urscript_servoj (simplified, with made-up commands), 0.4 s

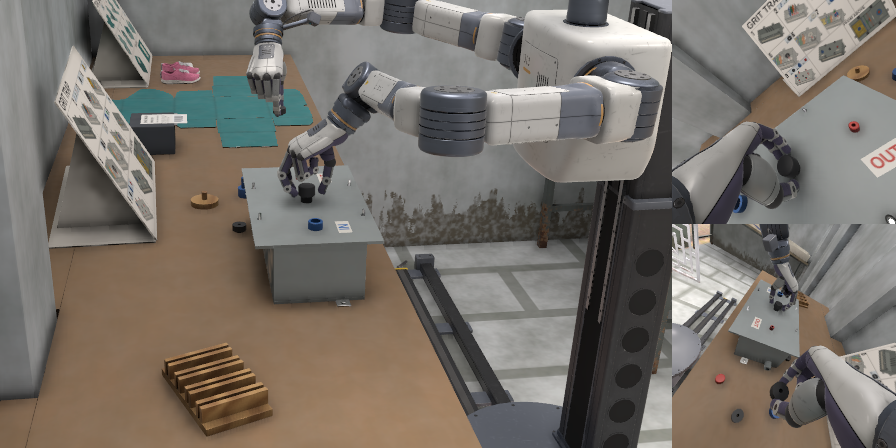R joints 97 59 -94 72 129 -81 -62, 569 -342 199, -12 3 -99, 26 96 0, 11, tips 15 28 125, 15 64 126, 7 45 63, -10 42 56, -22 42 51. L joints 93 20 -97 105 54 -79 88, 553 -10 142, 1 -1 -100, -100 4 -1, 38, tips 15 -21 124, 24 -75 126, 6 -73 126, -10 -42 57, -22 -41 52. Torso joints 654. Base. Camera 792 1525 752, -17 -90 -40, -98 18 3
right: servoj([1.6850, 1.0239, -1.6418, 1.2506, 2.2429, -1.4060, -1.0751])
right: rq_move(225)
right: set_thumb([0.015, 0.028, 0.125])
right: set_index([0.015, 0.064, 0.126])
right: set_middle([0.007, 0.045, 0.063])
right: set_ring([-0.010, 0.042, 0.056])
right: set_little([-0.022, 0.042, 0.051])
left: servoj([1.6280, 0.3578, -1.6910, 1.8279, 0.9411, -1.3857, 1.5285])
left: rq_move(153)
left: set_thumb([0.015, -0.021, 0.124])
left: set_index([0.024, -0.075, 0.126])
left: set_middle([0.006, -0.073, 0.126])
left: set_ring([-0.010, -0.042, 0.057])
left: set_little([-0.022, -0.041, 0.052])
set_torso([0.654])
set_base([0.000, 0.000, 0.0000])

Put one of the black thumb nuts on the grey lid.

right: rq_move(255)
right: set_thumb([0.016, 0.044, 0.120])
right: set_index([0.018, 0.049, 0.122])
left: rq_move(143)
left: set_thumb([0.015, -0.018, 0.124])
left: set_index([0.024, -0.076, 0.126])
left: set_middle([0.007, -0.076, 0.126])
left: set_ring([-0.010, -0.039, 0.064])
left: set_little([-0.021, -0.040, 0.057])
set_base([0.000, 0.000, -0.0001])
